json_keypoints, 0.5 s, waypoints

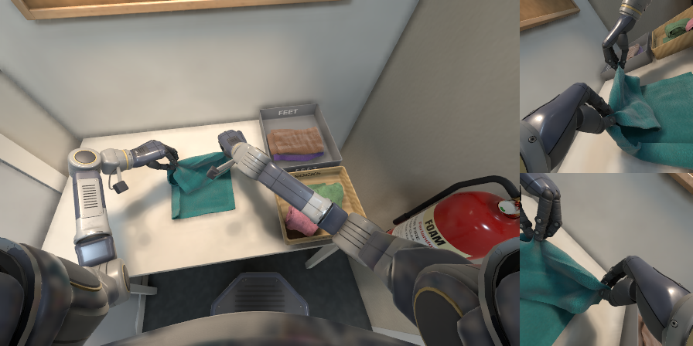R 554 116 924, 33 18 -93, 81 44 38, 3, tips 16 39 125, 21 58 126, 4 55 126, -13 49 122, -28 51 109. L 508 295 912, 23 -29 -93, -59 71 -38, 2, tips 18 -36 125, 22 -52 126, 4 -54 126, -13 -47 121, -28 -49 109. Base. Head 0 58. Camera 102 2 1507, 53 0 -85, 0 -100 0
{"right": {"points": [514.3, 93.9, 1035.6, 544.2, 110.9, 920.0, 562.9, 121.1, 928.6], "thumb": [15.7, 38.6, 124.8], "index": [20.5, 57.9, 126.3], "middle": [4.3, 55.2, 126.1], "ring": [-12.7, 48.6, 121.9], "little": [-27.7, 50.9, 109.4]}, "left": {"points": [480.3, 330.6, 1023.0, 501.8, 303.3, 907.6, 515.0, 287.4, 916.0], "thumb": [17.6, -36.2, 125.4], "index": [21.5, -52.4, 126.3], "middle": [3.9, -54.4, 125.7], "ring": [-12.6, -47.1, 121.4], "little": [-28.0, -48.7, 109.5]}, "base": [0.0, 0.0, 0.000], "head": [-0.001, 1.012]}

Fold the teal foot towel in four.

{"right": {"points": [549.6, 99.1, 1001.7, 580.8, 115.6, 886.6, 597.4, 124.1, 894.0], "thumb": [17.1, 57.6, 117.6], "index": [20.0, 45.3, 121.8], "middle": [4.7, 49.3, 123.1], "ring": [-12.7, 48.2, 121.8]}, "left": {"points": [514.7, 332.2, 991.9, 537.8, 305.2, 876.9, 550.2, 291.4, 884.4], "thumb": [17.4, -57.4, 117.6], "index": [19.7, -39.1, 121.2], "middle": [4.3, -49.1, 123.2], "ring": [-12.5, -47.2, 121.6]}, "base": [0.0, -0.1, 0.000]}
